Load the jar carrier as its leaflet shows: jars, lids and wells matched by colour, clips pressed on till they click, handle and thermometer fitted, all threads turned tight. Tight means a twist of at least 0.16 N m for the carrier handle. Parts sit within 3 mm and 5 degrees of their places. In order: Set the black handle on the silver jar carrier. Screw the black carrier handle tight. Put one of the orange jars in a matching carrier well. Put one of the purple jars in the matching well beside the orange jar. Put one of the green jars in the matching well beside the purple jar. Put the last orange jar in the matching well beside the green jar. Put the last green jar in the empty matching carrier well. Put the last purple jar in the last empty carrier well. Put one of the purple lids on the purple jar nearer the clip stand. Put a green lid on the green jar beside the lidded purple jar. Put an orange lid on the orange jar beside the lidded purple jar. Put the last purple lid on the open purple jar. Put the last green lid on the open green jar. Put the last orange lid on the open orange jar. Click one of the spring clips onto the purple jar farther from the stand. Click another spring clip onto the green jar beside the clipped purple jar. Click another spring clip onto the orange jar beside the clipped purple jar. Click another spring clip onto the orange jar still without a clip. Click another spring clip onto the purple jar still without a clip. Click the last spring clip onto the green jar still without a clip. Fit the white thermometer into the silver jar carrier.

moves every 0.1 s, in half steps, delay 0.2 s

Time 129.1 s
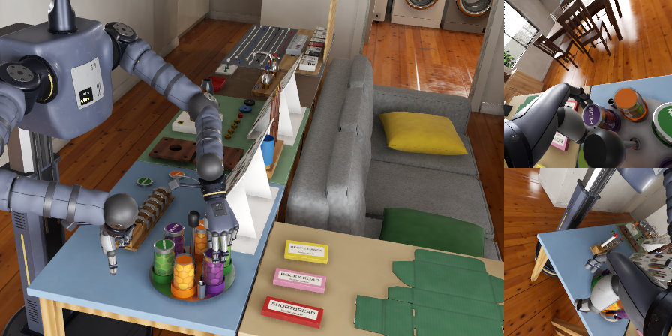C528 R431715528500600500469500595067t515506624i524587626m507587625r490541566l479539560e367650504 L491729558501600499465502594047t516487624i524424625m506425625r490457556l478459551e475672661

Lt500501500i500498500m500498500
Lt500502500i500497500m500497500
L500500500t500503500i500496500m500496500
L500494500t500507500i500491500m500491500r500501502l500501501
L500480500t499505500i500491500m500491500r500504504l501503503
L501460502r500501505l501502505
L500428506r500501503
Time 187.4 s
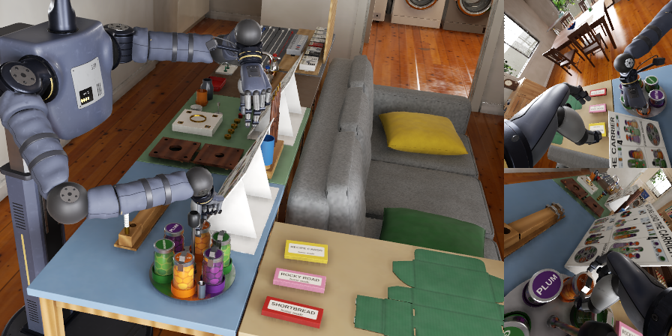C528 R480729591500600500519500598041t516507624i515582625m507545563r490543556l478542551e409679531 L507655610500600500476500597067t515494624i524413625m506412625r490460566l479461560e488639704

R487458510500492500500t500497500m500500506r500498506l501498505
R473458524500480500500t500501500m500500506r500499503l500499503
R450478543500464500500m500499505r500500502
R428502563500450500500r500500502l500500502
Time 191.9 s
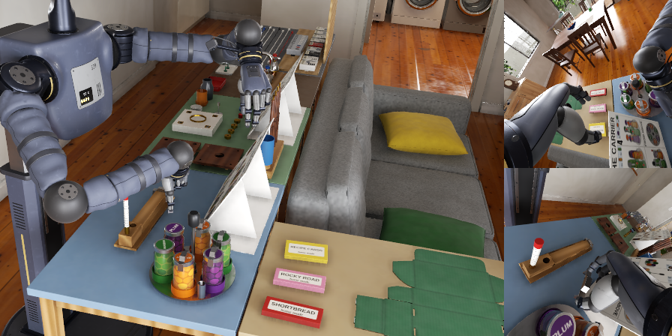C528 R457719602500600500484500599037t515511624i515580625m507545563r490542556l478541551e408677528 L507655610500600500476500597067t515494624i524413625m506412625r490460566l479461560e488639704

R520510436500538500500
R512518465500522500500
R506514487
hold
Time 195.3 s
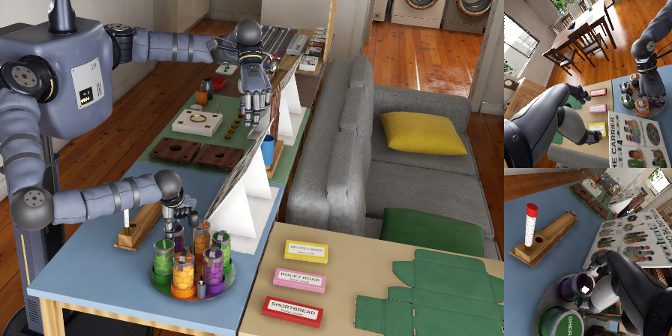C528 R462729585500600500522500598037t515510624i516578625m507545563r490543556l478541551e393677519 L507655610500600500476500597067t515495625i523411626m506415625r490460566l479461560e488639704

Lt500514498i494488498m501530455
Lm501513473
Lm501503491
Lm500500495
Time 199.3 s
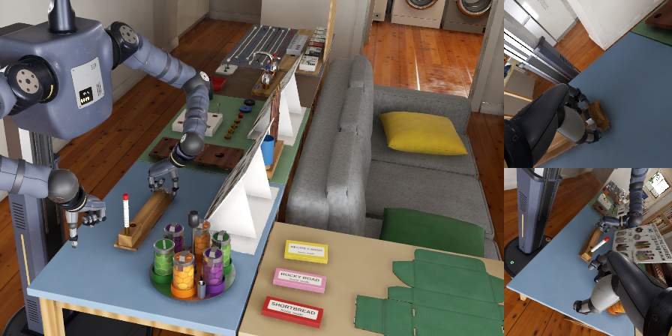C528 R409715553500600500522500598050t515502624i515590625m507544575r490541566l479539559e338636507 L443749665500600500597500476039t515492625i515419626m506456574r490460566l479461560e464679730

L500498500t501488499i501512498m500500497r500500497l500500497
L500484500t501484499i501515498l501500497
L501464497500498500500m500500497r500500497
L504442477500490500500t501482498i502516498m500500497r500500497l501499497
L505428453501478502500m500500497
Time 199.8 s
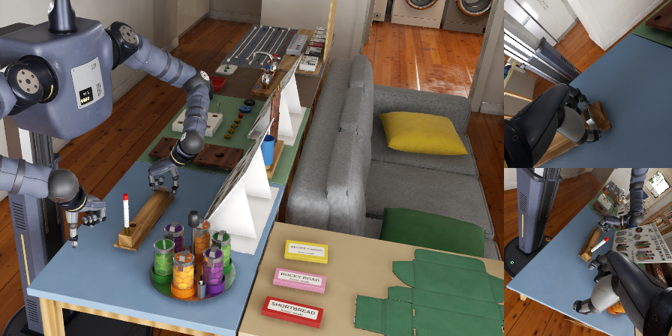C528 R409715553500600500522500598050t515502624i515590625m507544575r490541566l479539559e338636507 L443746665500600500597500476037t515491625i515421625m506456571r490460563l479461557e464679730

L510430423501464502500m500500497r500500497
L514440400500454500500t501484498i501517497m500500497r500500497l500500498
L516450388500450500500
L517454384500448500500m500500497r499499497l500500498
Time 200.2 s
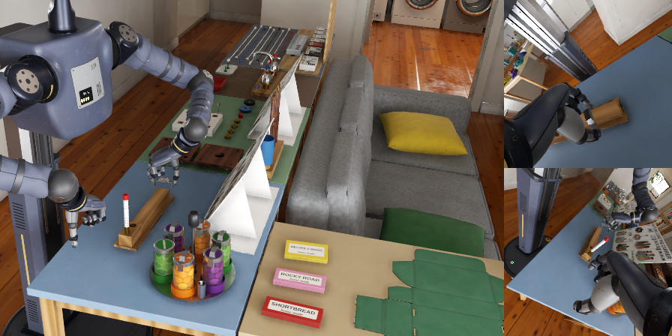C528 R409715553500600500522500598050t515502624i515590625m507544575r490541566l479539559e338636507 L445732652500600500600500496037t515490624i516421625m506456568r491460560l479460555e468677727

L517456384500446500500
L517458384498446501500e520502432
L517458384497446499500t501483499m500499498r500499499l500499499
L517458384499446498500
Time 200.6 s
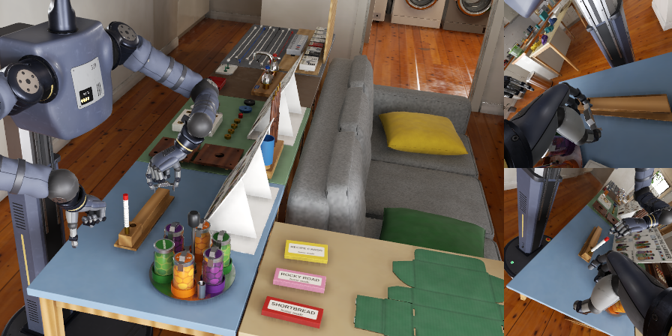C528 R409715553500600500522500598050t515502624i515590625m507544575r490541566l479539559e338636507 L449722627500600501594500535037t515491624i515421625m506456564r490459557l479460552e473680712

L517458384499446498500
L517458384497446499500r500498499l500499499
L519460383497446499500
L519466383497446499500
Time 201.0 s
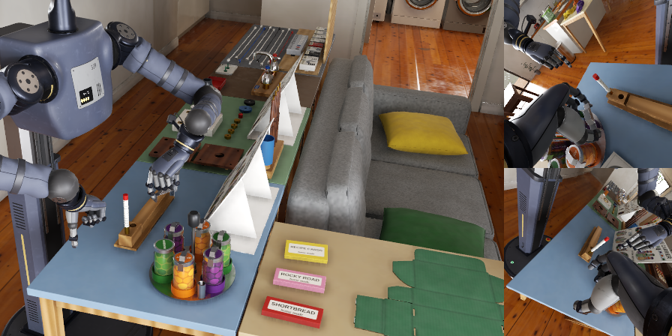C528 R409715553500600500522500598050t515502624i515590625m507544575r490541566l479539559e338636507 L452712602500600501572500569038t515491624i515421625m506455563r490458556l478459551e476679695

L519484383499446498500
L517508390499448498500
L512546416499460498500
L509574445499474496500
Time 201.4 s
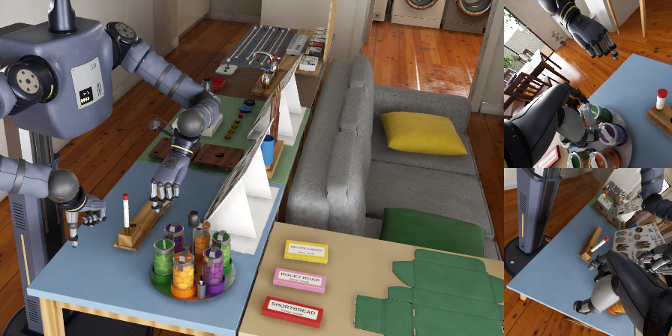C528 R409715553500600500522500598050t515502624i515590625m507544575r490541566l479539559e338636507 L456707576499600501539500592038t515491624i515421625m506455563r490457556l478458551e476677676

L505570474497486497500
L503548492
L503526501
L501512502
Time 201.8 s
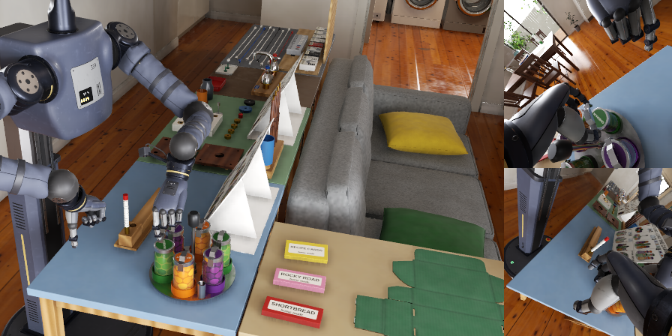C528 R409715553500600500522500598050t515502624i515590625m507544575r490541566l479539559e338636507 L457720565499600500522500597038t515491624i515421625m506455563r490457556l478458551e470682667

hold
hold
L499514498500498500500t501479498i502520497
L498528494t502467494i503530492m500500501r500500501l501500501
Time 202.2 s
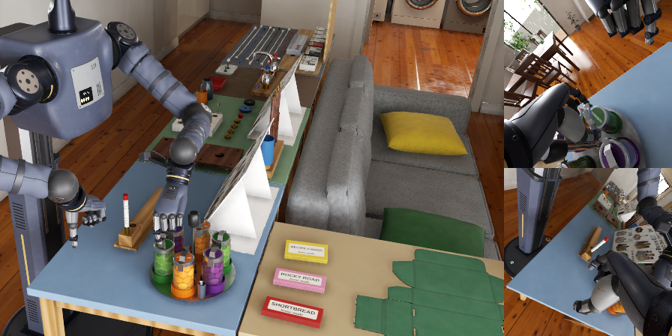C528 R409715553500600500522500598050t515502624i515590625m507544575r490541566l479539559e338636507 L457722565500600500523500597038t515491624i515421625m506455563r490457556l478458551e470683667

L497534497t502463492i504535490
L499532498t503461491i505536489
L500530500r499500499
L500526500m500500499l500500499
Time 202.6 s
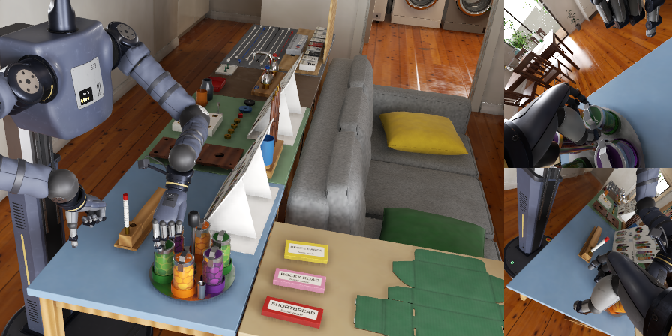C528 R409715553500600500522500598050t515502624i515590625m507544575r490541566l479539559e338636507 L457727565500600500522500598037t515490624i515422625m506455563r490457557l479458551e468685667

L499526503
L498530501
L498530501
L499526503
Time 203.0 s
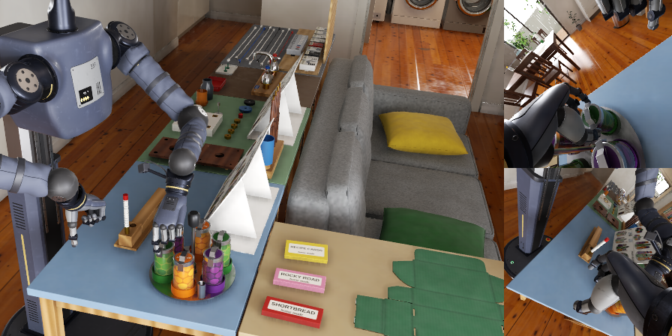C528 R409714553500600500522500598050t515502624i515590625m507544575r490541566l479539559e338636507 L457729564500600498521502598037t514490624i519422625m506455563r490457556l478458551e467686667

L499516503
L499504503
L499496503
L499490503
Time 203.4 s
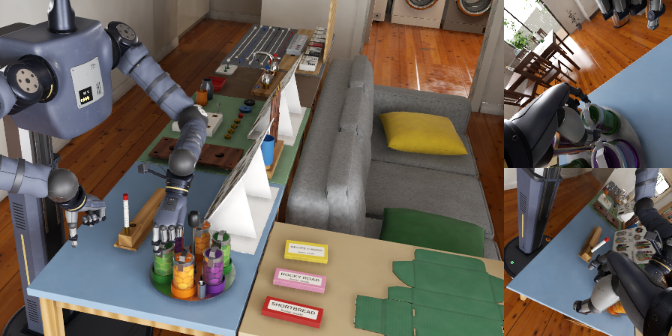C528 R409715553500600500522500598050t515502624i515590625m507544575r490541566l479539559e338636507 L457729564500600499521501598037t514491624i519423625m506455563r489457556l478458551e467686667

L499490503
L498490501500500500500
hold
hold
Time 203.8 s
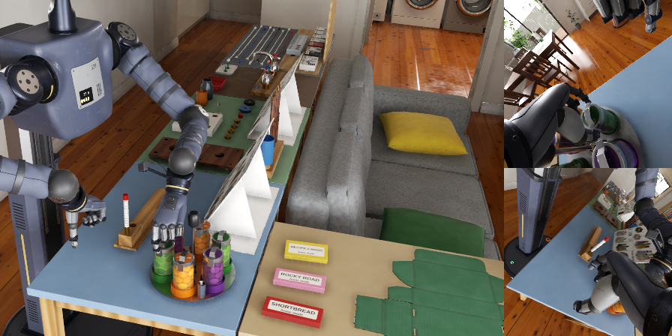C528 R409715553500600500522500598050t515502624i515590625m507544575r490541566l479539559e338636507 L457729565500600500522500598037t513490624i520422625m506455563r489457556l478458551e468686667

hold
L500502500500488500500
L500504500500478500500
L498504501500484500500e500502504
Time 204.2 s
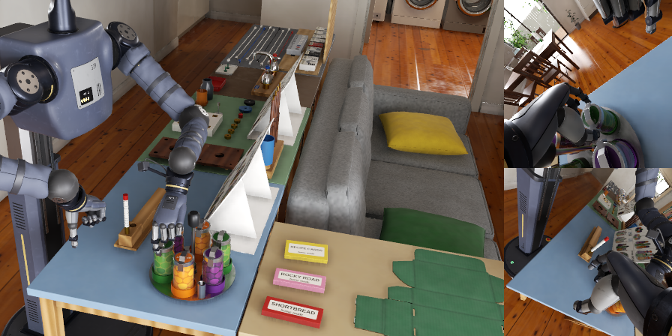C528 R409715553500600500522500598050t515502624i515590625m507544575r490541566l479539559e338636507 L457728564500600500521500598037t513490624i520422625m506455563r489457556l478458551e468686667

hold
hold
L501500502t505471495i499529492
L501502502t502490500i499510499
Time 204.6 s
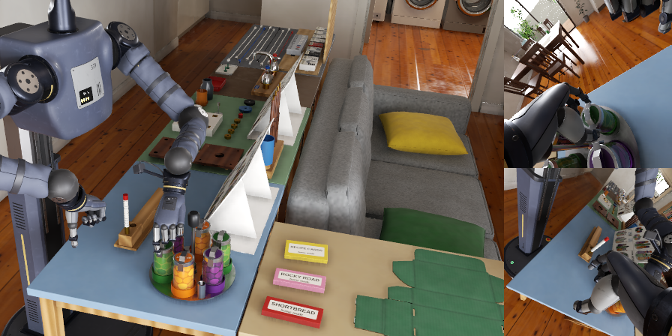C528 R409715553500600500522500598050t515502624i515590625m507544575r490541566l479539559e338636507 L457729564500600500511500599037t512490624i520423625m506455563r489457556l478458551e467686667

Lt500501500i500499500
Lt499502500i501498500
L500500500t499502500i501497500
R500500500 L500494500t500503499i501496500
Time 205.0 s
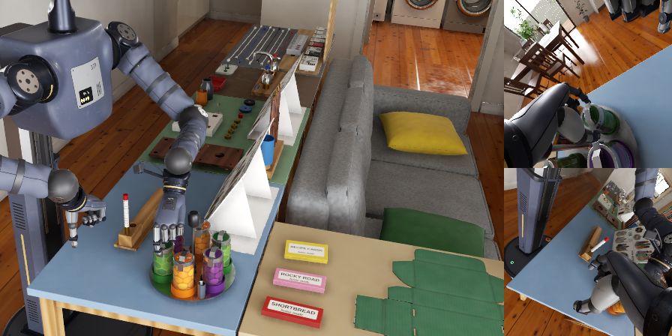C528 R409715553500600500522500598050t515502624i515590625m507544575r490541566l479539559e338636507 L457729565500600500511500599040t513493624i520421625m506455563r489457556l478458551e467687668

L500478500t501502500i498495500m500501505r500502504l500502504
L497462503t502499500i496496500m500501506r500501504l500501503
L487442516500508500500m500500506r500502507l501502506
L473428534500516500500t502497500i497499500m500500506l501500503
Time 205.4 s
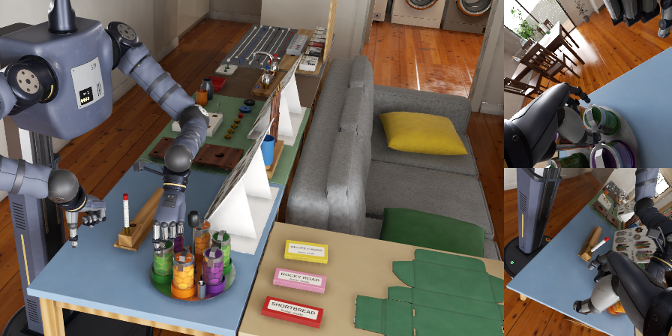C528 R409715553500600500522500598050t515502624i515590625m507544575r490541566l479539559e338636507 L457725565500600500511500599045t513495624i518415625m506456567r490459559l478460553e468685667

L449434561500528500500m500500505r500500504l500500503
L429450582500538500500m500500504r500500502l500500502
L421460593502542499500m500500502r500500502
L419466594503544501500
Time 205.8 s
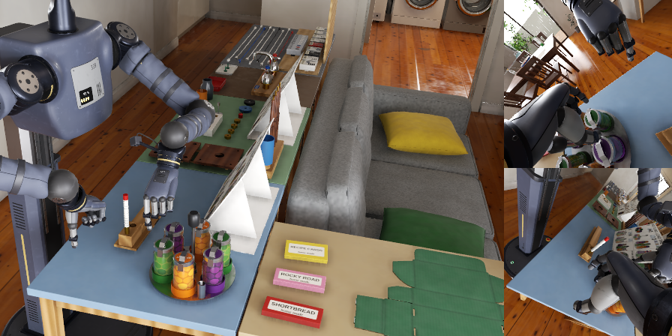C528 R409715553500600500522500598050t515502624i515590625m507544575r490541566l479539559e338636507 L449712574500600499527501596043t515493624i515414625m506456573r490459564l478460557e472682672

L422474591503542501500r500500502l501500501
L429484582501538502500
L450502558501528502500
L472516533503516501500l500501501
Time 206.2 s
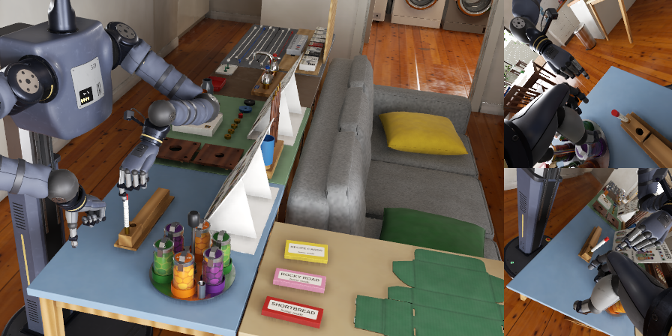C528 R409715553500600500522500598050t515502624i515590625m507544575r490541566l479539559e338636507 L432706594501600499555500584042t515492624i515414625m506456574r490459566l478460559e475681682

L488514513
L496506501501502502500
hold
L500500500
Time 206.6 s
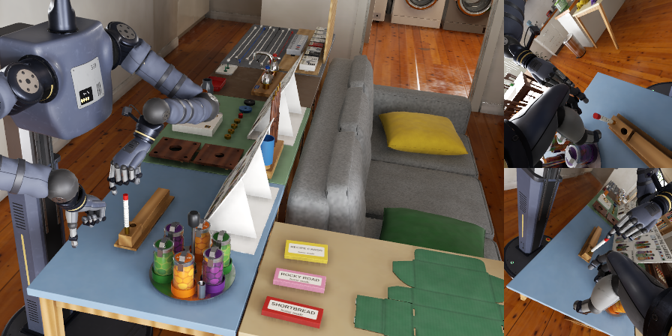C528 R409715553500600500522500598050t515502624i515590625m507544575r490541566l479539559e338636507 L427707600501600500563500578042t515492624i515414625m506456574r490459566l478461560e474682687

Lt500495500i500504500
L500504500i500505500
L500510500t500495500i500505500
L500514500t500496500i500505500
L500514500t500496500i500505500
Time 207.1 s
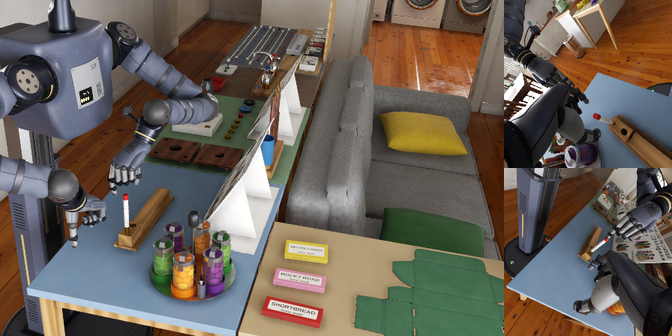C528 R409715553500600500522500598050t515502624i515590625m507544575r490541566l479539559e338636507 L427708600500600500563500578037t515489624i515418625m506456574r490459566l478461560e474682687

L500512500i500505500
L500512500t500496500i500505500
L502512499t500496500i500505500
L500512500t500496500i500505500
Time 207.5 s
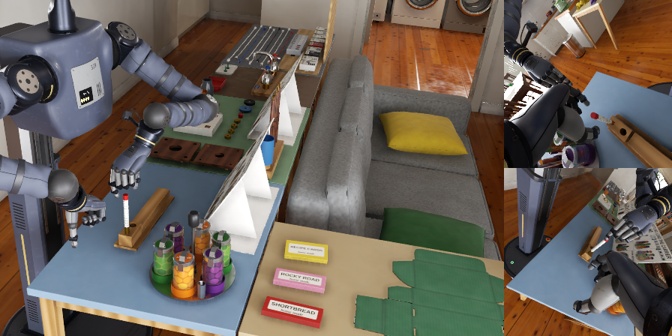C528 R409715553500600500522500598050t515502624i515590625m507544575r490541566l479539559e338636507 L426711600500600500563500577030t515485624i515423625m506456574r490459566l478461560e473684687

L501512502t500496500i500505500
L501512502t500496500i500505500
L500512500t500496500i499505500
L500512500t500496500i500505500
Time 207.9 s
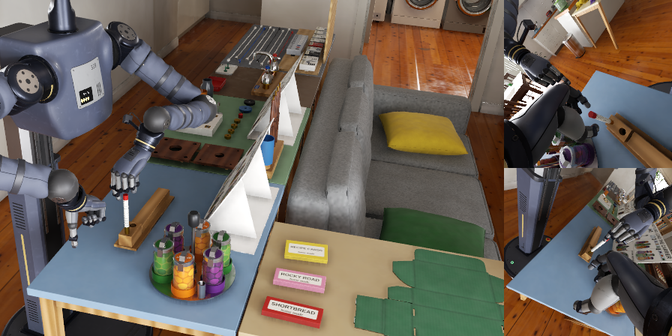C528 R409715553500600500522500598050t515502624i515590625m507544575r490541566l479539559e338636507 L427713600500600500563500578023t515480624i516429626m506456574r490459566l478461560e473685688

Lt500496500i500505500
Lt500496500i500506500
Lt500496500i500506500
Lt500496500i501506500
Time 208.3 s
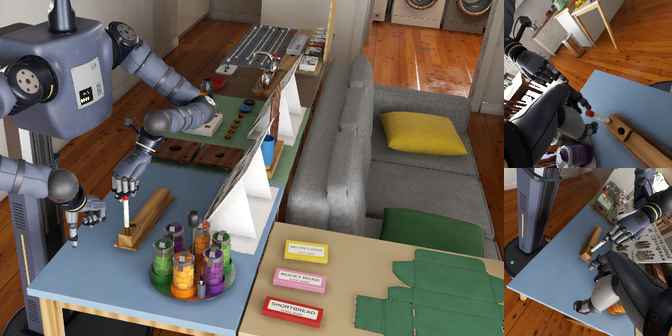C528 R409715553500600500522500598050t515502624i515590625m507544575r490541566l479539559e338636507 L427716600500600500563500578014t515475624i516436626m506456574r490459566l478461560e472686689

Lt500496500i501506500
Lt500496500i501506500
Lt500496500i501506500
Lt500499500i500503499
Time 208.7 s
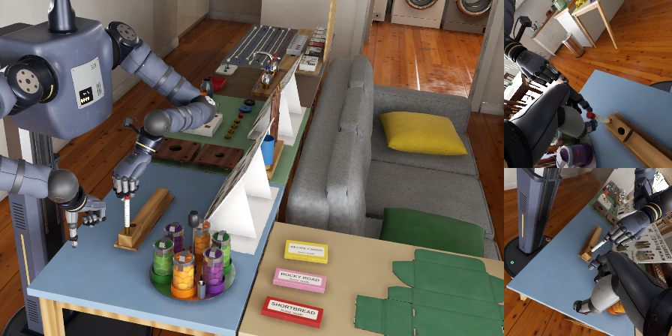C528 R409715553500600500522500598050t515502624i515590625m507544575r490541566l479539559e338636507 L427716600500600500563500578007t515471624i516442626m506456574r490459566l478461560e472686689

Lt500494498i501507497m500500499r500500499l501500499
Lt501490497i502511495m500500497r500500497l501500497
L500498500t501486496
L498482501t501484496i501510495m500500497r500500497l501500497
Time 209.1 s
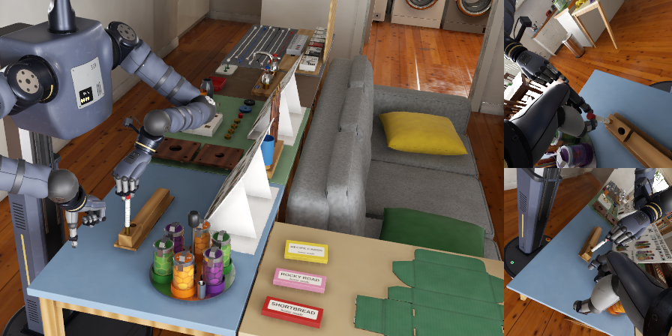C528 R409715553500600500522500598050t515502624i515590625m507544575r490541566l479539559e338636507 L427716600500600500563500578005t515471625i517447626m506456573r490459566l479461559e472686689

L500458500i501513495m500500497r500500497l501499497
L502424499500498500500t502487497i502515495m500500497
L506400493500496500500m500500497r500500497l500500498
L530402471502486499500m500500497r500500497l500500498
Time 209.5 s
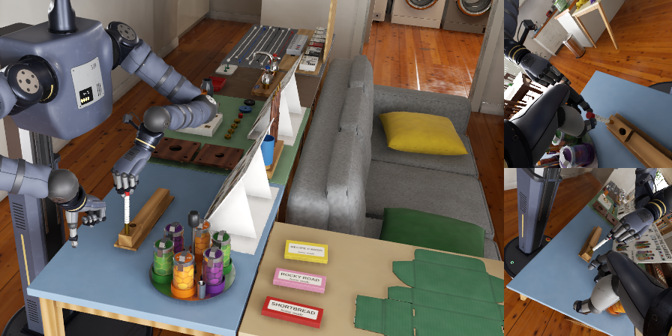C528 R409715553500600500522500598050t515502624i515590625m507544575r490541566l479539559e338636507 L427711600500600499563500578003t515468624i516444626m506456570r490460562l479461556e473684688

L557418448502472499500
L579436428501462502500m500500497r500499497l500499498
L590450417500456500500
L593456414500454500500
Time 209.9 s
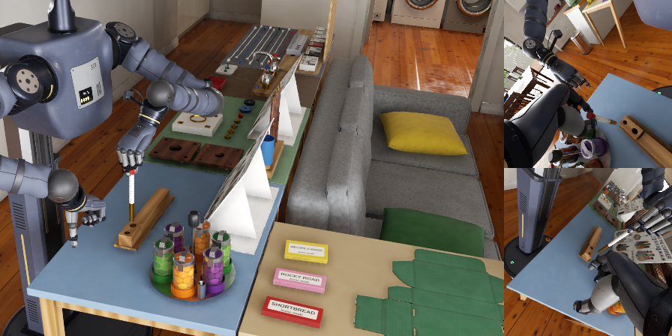C528 R409715553500600500522500598050t515502624i515590625m507544575r490541566l479539559e338636507 L433691594500600500554500584003t515469624i516445626m506456566r490460559l479460553e479674679

L594458411500454500500t501487496m500499498r500499499l500499499
L594460411499454498500
L595460413497454497500
L595466413497454499500r500499499
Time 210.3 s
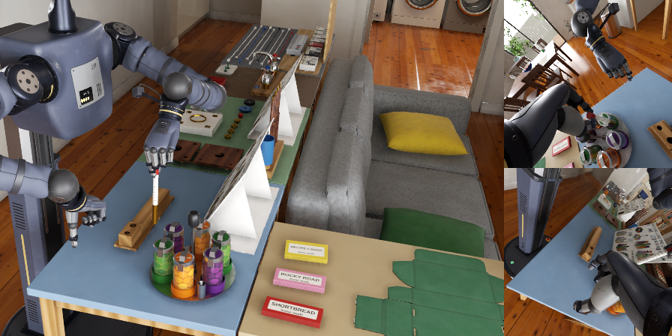C528 R409715553500600500522500598050t515502624i515590625m507544575r490541566l479539559e338636507 L453681575499600501523499597004t515469624i516445626m506456564r490459557l478459552e480665668

L590482417499454498500e491446445
L577522427499460498500e495444461
L563564441499468496500e497458475
L546598463499480496500e498478490
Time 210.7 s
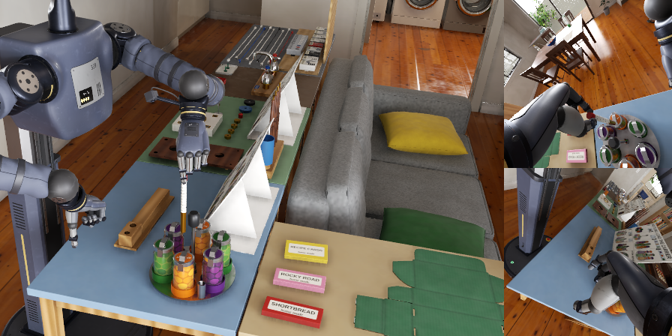C528 R409715553500600500522500598050t515502624i515590625m507544575r490541566l479539559e338636507 L473674557499600501489499599004t515469624i516445626m506455563r490458556l478459551e479654655

L527610481497488499500e500492494
L512590493e499508503
L504560499e497518499
L501532502499500498500
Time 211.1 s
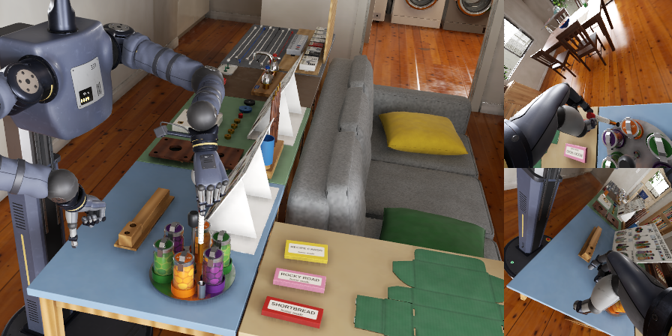C528 R409715553500600500522500598050t515502624i515590625m507544575r490541566l479539559e338636507 L483692547499600501472499596004t515469624i516445626m506455563r490458556l478459551e478648651

hold
hold
hold
L501508497504500500500
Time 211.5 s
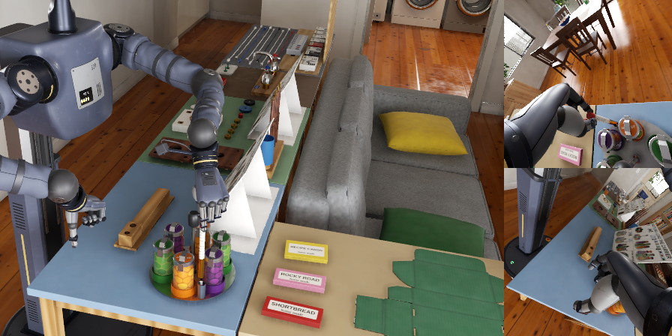C528 R409715553500600500522500598050t515502624i515590625m507544575r490541566l479539559e338636507 L484700547500600500472500596004t515469624i516445626m506455563r490458556l478459551e478650651

L503514492506500500500
L502518495
L499524498
L501532502
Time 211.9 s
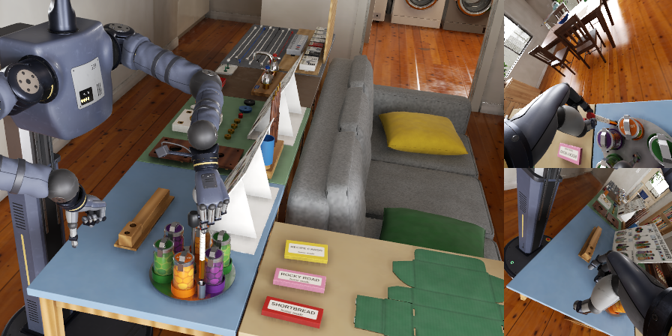C528 R409715553500600500522500598050t515502624i515590625m507544575r490541566l479539559e338636507 L484702546500600503472497596004t515469624i516445626m506455563r490458556l478459551e476651648

L501538502
L500540500
L500540500
L500532500
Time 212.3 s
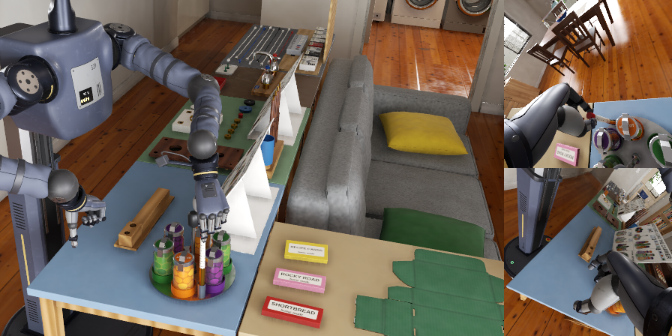C528 R409715553500600500522500598050t515502624i515590625m507544575r490541566l479539559e338636507 L484709546500600503472497596004t515469624i516445626m506455563r490458556l478459551e475654648

L500520500
hold
hold
L500500500
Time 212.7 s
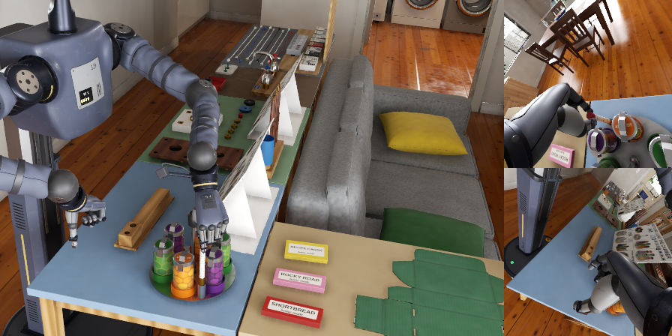C528 R409715553500600500522500598050t515502624i515590625m507544575r490541566l479539559e338636507 L484716546500600503472497596004t515469624i516445626m506455563r490458556l478459551e474658648

hold
Lt501490498i502511497
Lt500497499i500504499
L498502501t500501500i500499500
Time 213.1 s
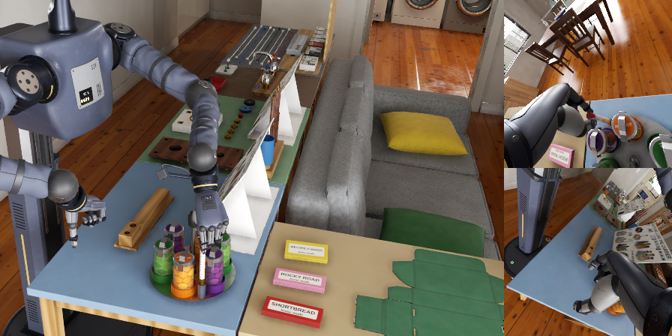C528 R409715553500600500522500598050t515502624i515590625m507544575r490541566l479539559e338636507 L484716546500600503472497596004t515469624i516445626m506455563r490458556l478459551e474658648

Lt500502500i500498500
L501502502t500503500i500497500
L501498502t500504500i499496500
L500494500t500509500i499486499m500501505r500500503l500500503
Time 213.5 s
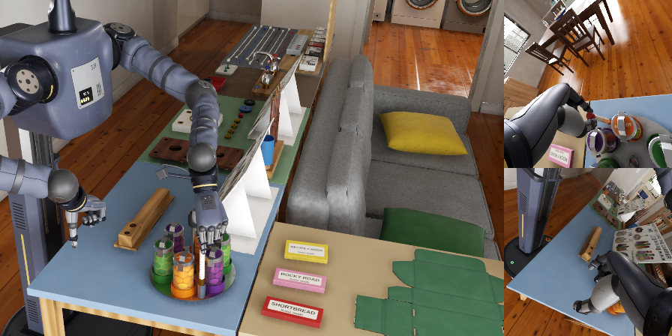C528 R409715553500600500522500598050t515502624i515590625m507544575r490541566l479539559e338636507 L484716546500600503472498596007t515471625i516444627m506455563r490458556l478459551e474658648

L500480500t500506500i499488499m500501504r500501504l500501503
L499466503t500501500m500501508r500500505l501502506e510474503
L485452512m500500504r500500504e517468511
L468444523m500499504r499500503l500500503
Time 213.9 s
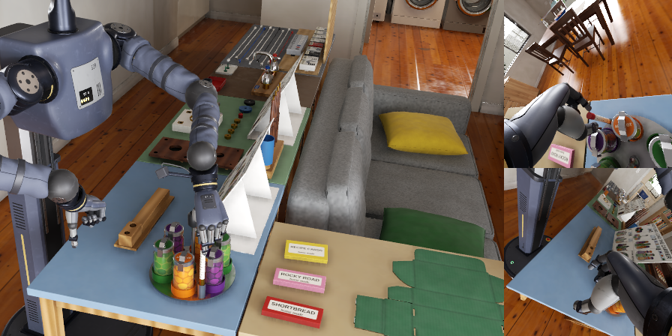C528 R409715553500600500522500598050t515502624i515590625m507544575r490541566l479539559e338636507 L484714546500600503472498596019t515478625i515433626m506456566r490458559l478459553e474657648

L440454543i500501500m500500502l500500502
L415474562m500500502r500500502l500500502
L403490570498500501500m500500502
L401496571m500500502e517504543
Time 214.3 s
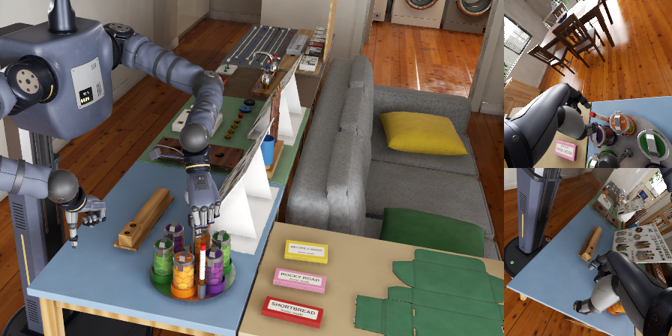C528 R409715553500600500522500598050t515502624i515590625m507544575r490541566l479539559e338636507 L477704551500600502471498596019t515476625i515430625m506456571r490458563l478460558e479652654

L401498571m500500502r500501501
L400500569501500502500
L405500565r500501501
L415500562500500500500r500501501
